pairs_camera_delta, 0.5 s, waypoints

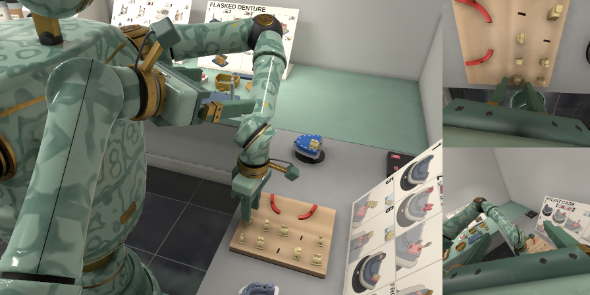R -4 -88 551, 70 -14 70, 66 49 -57, 110. L 69 148 855, 0 82 57, -50 49 -71, 35. Base. Camera 1533, 0 -82 -58

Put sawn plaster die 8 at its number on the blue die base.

R: position x=+0 y=+0 z=+0 | L: position x=-4 y=+15 z=+9 rotation rx=+0.0 ry=-1.1 rz=-0.7 grip=-9
